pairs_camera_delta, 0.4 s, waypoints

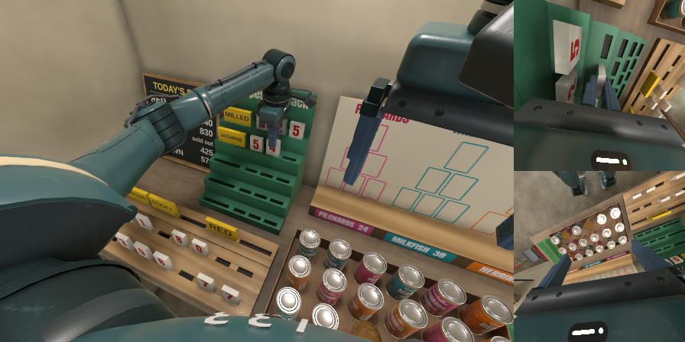R 144 22 201, 0 73 68, -83 -38 41, 110. L 48 -86 675, 0 73 68, -42 62 -67, 11. Base. Head 34 43. Camera 624, 0 -73 -68

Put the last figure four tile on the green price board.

L: position x=+0 y=+5 z=+4 rotation rx=+0.3 ry=+0.3 rz=+0.2 grip=-4 | base forward=+0 left=+0 turn_left=+0.0 | head pan=-0.1 tilt=-0.1
